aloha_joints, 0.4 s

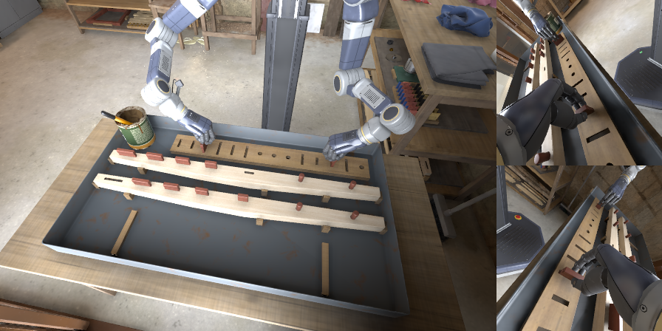R joints 78 50 -97 88 87 -76 -82, 380 -238 61, 0 0 -100, 0 100 0, 8, tips 15 34 124, 24 56 126, 6 57 125, -10 40 64, -21 39 58. L joints 42 15 -24 89 44 -111 -97, 380 229 60, 0 0 -100, 0 100 0, 8, tips 15 -34 125, 24 -57 126, 6 -56 126, -10 -40 64, -21 -39 58. Torso joints 579. Base. Camera 966 37 744, -58 -11 -80, -18 98 -1
[0.738, 0.257, -0.411, 1.547, 0.762, -1.929, -1.696, 0.08, 0.015, -0.034, 0.125, 0.024, -0.057, 0.126, 0.006, -0.056, 0.126, -0.010, -0.040, 0.064, -0.021, -0.039, 0.058, 1.369, 0.880, -1.693, 1.539, 1.523, -1.323, -1.432, 0.08, 0.015, 0.034, 0.124, 0.024, 0.056, 0.126, 0.006, 0.057, 0.125, -0.010, 0.040, 0.064, -0.021, 0.039, 0.058, 0.579, 0.000, 0.000, 0.000]

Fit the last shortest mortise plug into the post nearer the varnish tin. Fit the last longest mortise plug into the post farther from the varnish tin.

[0.774, 0.320, -0.471, 1.662, 0.856, -2.010, -1.524, 0.00, 0.016, -0.048, 0.120, 0.022, -0.050, 0.124, 0.006, -0.049, 0.122, -0.010, -0.040, 0.059, -0.020, -0.039, 0.055, 1.367, 0.977, -1.608, 1.644, 1.595, -1.385, -1.303, 0.00, 0.016, 0.048, 0.120, 0.023, 0.049, 0.123, 0.006, 0.052, 0.122, -0.010, 0.040, 0.060, -0.020, 0.040, 0.055, 0.580, 0.000, 0.000, 0.000]
